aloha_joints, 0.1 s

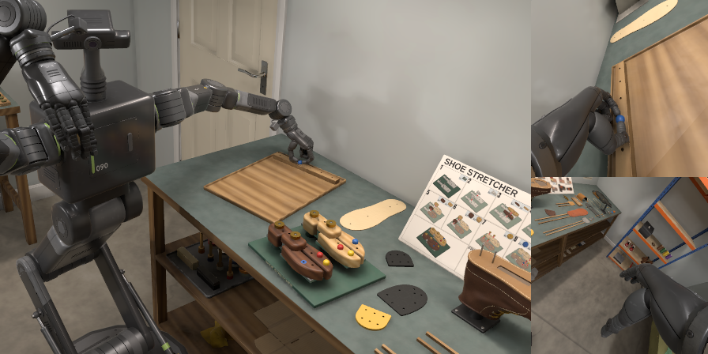R joints 128 48 -64 82 -94 115 -147, 420 -304 579, 0 0 -100, 100 0 0, 96, tips 15 -12 123, 21 106 124, 4 106 125, -13 107 122, -28 104 102. L joints 115 119 -126 47 128 -50 -66, 79 816 22, 0 0 -100, -93 -36 0, 5, tips 18 -32 106, 18 -60 108, 7 -44 70, -10 -40 62, -21 -39 56. Torso joints 302. Base. Camera 1284 -775 1022, -58 67 -47, 73 68 6
[2.003, 2.077, -2.194, 0.825, 2.233, -0.879, -1.147, 0.05, 0.018, -0.032, 0.106, 0.018, -0.060, 0.108, 0.007, -0.044, 0.070, -0.010, -0.040, 0.062, -0.021, -0.039, 0.056, 2.238, 0.836, -1.113, 1.432, -1.646, 2.014, -2.566, 1.00, 0.015, -0.012, 0.123, 0.021, 0.106, 0.124, 0.004, 0.106, 0.125, -0.013, 0.107, 0.122, -0.028, 0.104, 0.102, 0.302, 0.000, 0.000, 0.000]

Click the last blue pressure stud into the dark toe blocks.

[1.962, 2.081, -2.154, 0.850, 2.228, -0.883, -1.125, 0.00, 0.018, -0.035, 0.105, 0.019, -0.055, 0.106, 0.007, -0.043, 0.068, -0.010, -0.040, 0.061, -0.021, -0.040, 0.054, 2.237, 0.836, -1.113, 1.432, -1.646, 2.014, -2.566, 1.00, 0.015, -0.012, 0.123, 0.021, 0.106, 0.124, 0.004, 0.106, 0.125, -0.013, 0.107, 0.122, -0.028, 0.104, 0.102, 0.302, 0.000, 0.000, 0.000]
